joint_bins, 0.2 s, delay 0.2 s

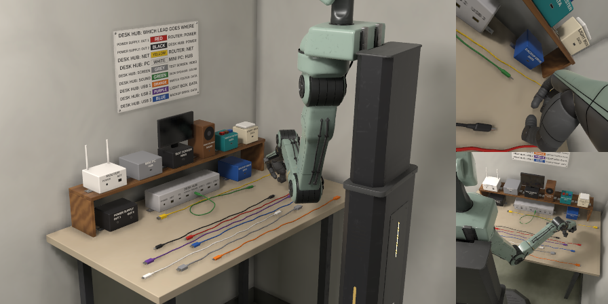R joints 48 17 90 0 -65 -22, 508 -470 828, -8 -25 -96, 86 -50 6, 7, tips 22 38 128, 24 75 131, 8 53 89, -14 48 80. Torso joints 644. Base. Camera -765 1601 1760, 56 -76 -32, -80 -59 0

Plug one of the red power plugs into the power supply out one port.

140 130 120 147 137 82 16 128 128 128 128 128 128 128 128 128 128 128 128 128 128 128 128
